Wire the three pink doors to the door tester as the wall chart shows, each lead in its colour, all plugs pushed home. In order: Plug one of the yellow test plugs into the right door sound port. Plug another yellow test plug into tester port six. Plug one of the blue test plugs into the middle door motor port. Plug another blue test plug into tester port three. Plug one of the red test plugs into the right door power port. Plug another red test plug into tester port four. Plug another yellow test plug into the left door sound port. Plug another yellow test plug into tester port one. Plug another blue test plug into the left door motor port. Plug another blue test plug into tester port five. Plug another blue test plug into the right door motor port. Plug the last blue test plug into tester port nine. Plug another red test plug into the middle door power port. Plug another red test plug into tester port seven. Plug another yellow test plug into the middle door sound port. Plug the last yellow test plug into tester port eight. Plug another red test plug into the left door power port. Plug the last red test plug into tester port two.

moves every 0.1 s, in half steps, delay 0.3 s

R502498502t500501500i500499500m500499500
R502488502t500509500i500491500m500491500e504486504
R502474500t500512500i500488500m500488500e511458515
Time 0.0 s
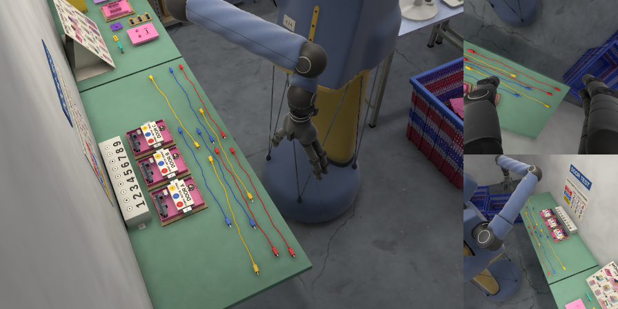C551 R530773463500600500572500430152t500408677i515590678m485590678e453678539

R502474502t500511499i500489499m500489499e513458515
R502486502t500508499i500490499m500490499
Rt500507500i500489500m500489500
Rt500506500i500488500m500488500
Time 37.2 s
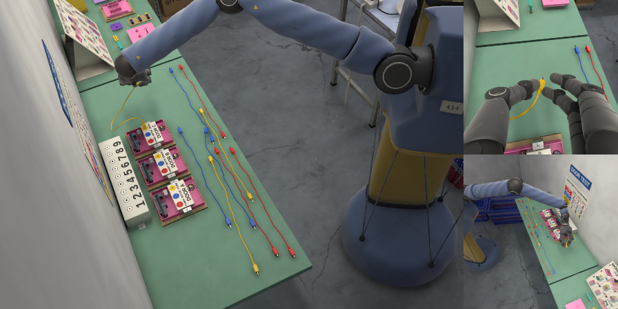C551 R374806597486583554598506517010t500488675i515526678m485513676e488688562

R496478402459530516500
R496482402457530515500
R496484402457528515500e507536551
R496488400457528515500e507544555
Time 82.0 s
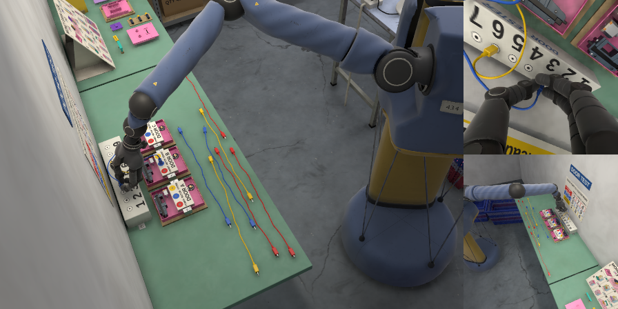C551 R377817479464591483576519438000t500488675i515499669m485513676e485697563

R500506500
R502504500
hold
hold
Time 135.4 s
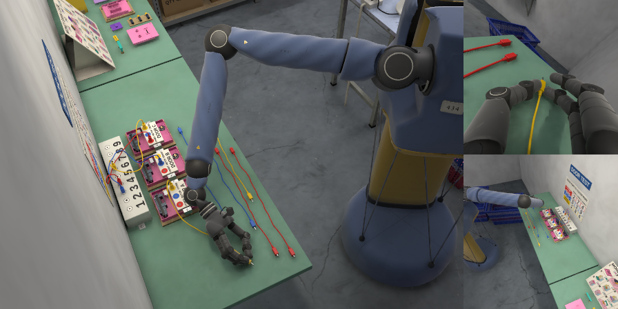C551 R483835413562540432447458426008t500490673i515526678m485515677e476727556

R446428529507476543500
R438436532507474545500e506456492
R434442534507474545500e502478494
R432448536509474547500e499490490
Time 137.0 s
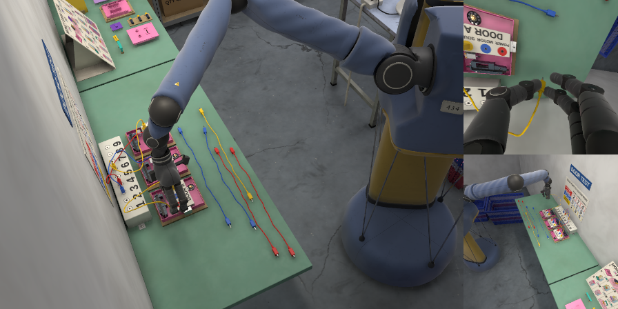C551 R424800444498596472558478421008t500490673i515526678m485516677e488682555

R417504547505478544500
R409514547504484532500
R403526546501492518500
R414546537
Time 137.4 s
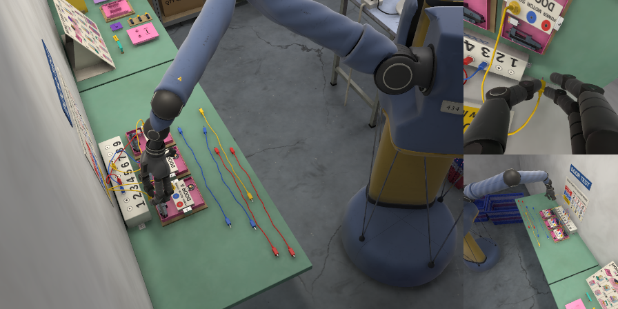C551 R405800454472592474574504433008t500490673i515526678m485516677e492675557

R432560526500500504500
R461558512
R484542503500500504500
R498520502
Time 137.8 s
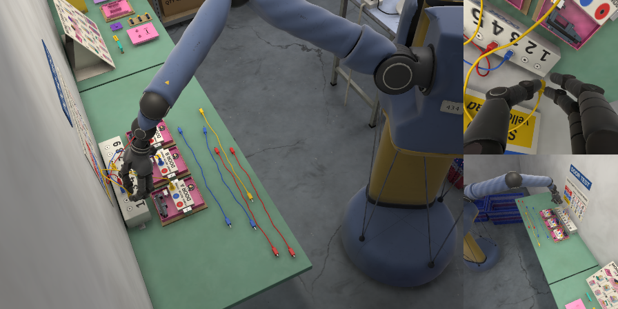C551 R387809461466590474576510436008t500490673i515526678m485516677e488683555

hold
hold
hold
Ri500492500
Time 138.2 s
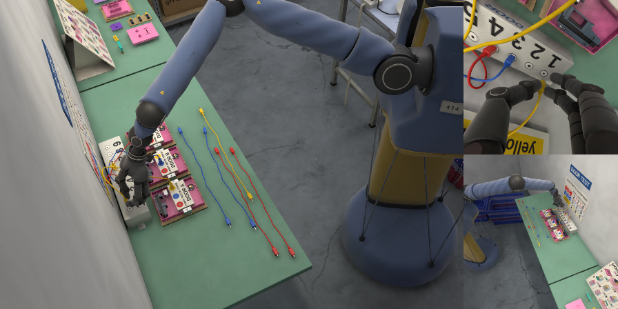C551 R385815461465590474576511436008t500490673i515526678m485516677e486686554

Ri500485495
R502496502i500485495
Ri500485494
Ri500486494
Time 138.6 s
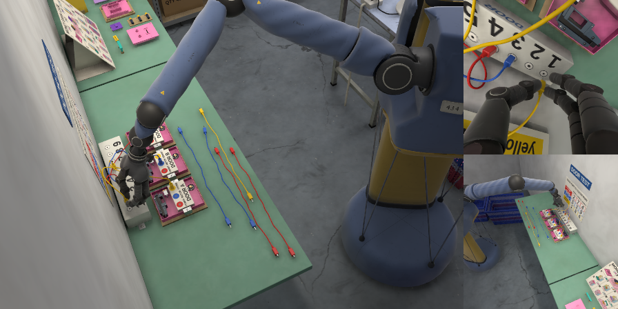C551 R384815461465590474576511436005t500490673i515520677m485516677e486686554

Ri500487494
Ri500490495
hold
hold
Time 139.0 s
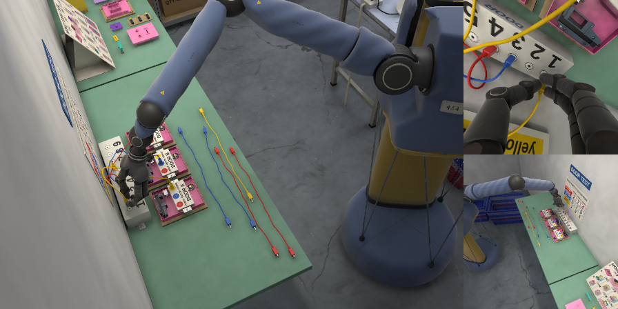C551 R384815461465590474576511436000t500490673i515503670m485515677e486686554

R502502500502500498500
R504508500504500496500
R504510500
R502504502
R500502502
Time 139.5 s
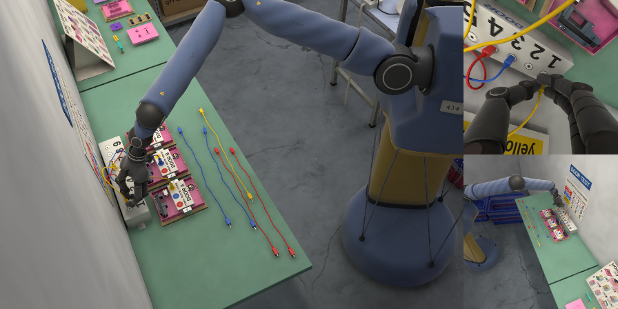C551 R385817461466591475576511436000t500490673i515502670m485515677e485687552

R500502500
R498504500
R498504500
R500506500
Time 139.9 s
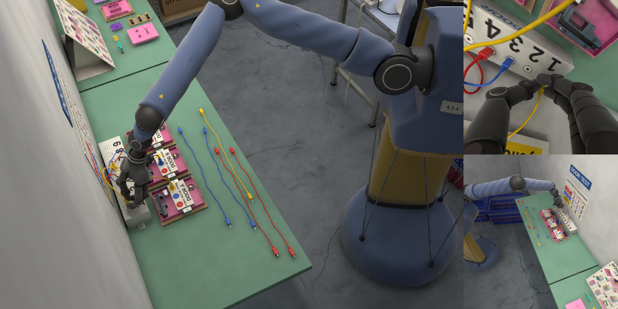C551 R384818461467591476576511436000t500490673i515502670m485515677e485688552

R502506502
R502506502
hold
hold
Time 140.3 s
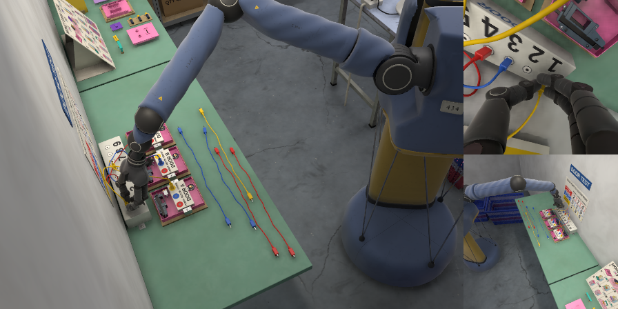C551 R384820461466591475576511436000t500490673i515502670m485515677e484690551

hold
R502506502
R502508502
R502510502
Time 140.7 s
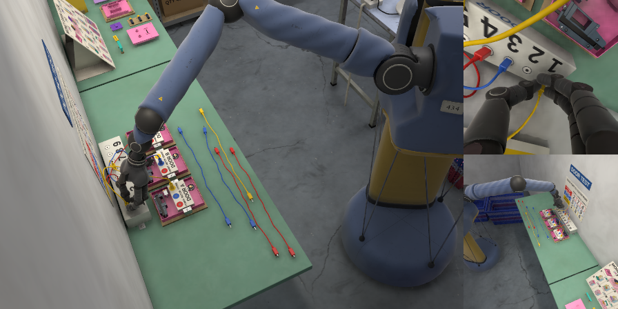C551 R384820461466591475576511436000t500490673i515502670m485515677e484690551

R502510502
R502514500
R500516502
R500518502
